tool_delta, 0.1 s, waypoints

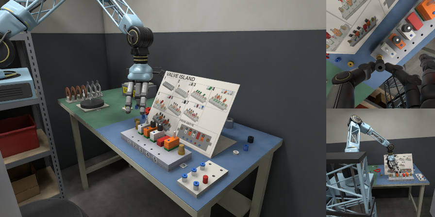R -95 286 845, -1 100 -4, -17 -4 -98, 17, tips 0 -23 175, 30 100 175, 0 18 178, -30 95 176. Base. Camera 443, 0 35 94, 100 0 0

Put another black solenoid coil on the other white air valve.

R525520530499501500485t500513495i500500500m500480492r500500500 B500500500
